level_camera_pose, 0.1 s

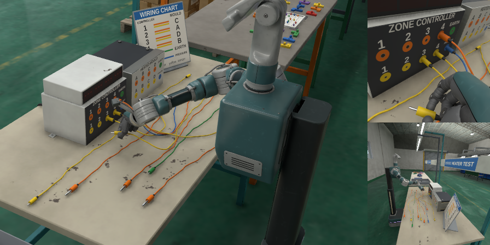R -167 1027 1537, -43 90 -1, -3 0 100, 1, tips 18 35 106, 19 56 108, 7 44 63, -10 41 57, -22 41 51. Base. Camera 1948, 4 53 85, 100 -7 0
R458757634457590499497500600001t500500500i500500500m500500500r500500500l500500500 B500500500

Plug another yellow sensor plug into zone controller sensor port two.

R456756644459591510521498598000t502515492i502486491m500501499r500502499l501499501
